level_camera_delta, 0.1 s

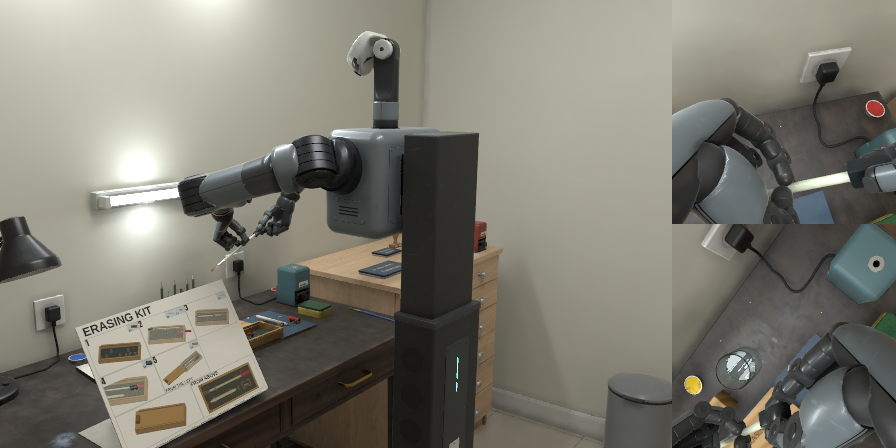R -237 413 2050, -64 45 -62, 14 87 48, 0, tips 16 35 123, 24 52 125, 6 45 64, -14 43 56. L -286 451 2005, 63 74 22, 71 -43 -56, 0, tips 17 -37 108, 24 -51 110, 6 -45 63, -14 -43 56. Base. Camera 696, 0 19 98, 100 0 0

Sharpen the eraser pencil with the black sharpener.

R499500497470520470500t505515496i499486494m500500500r500499501 L501499501500500500500t507478488i499524475m500500500r500500500 B500500500
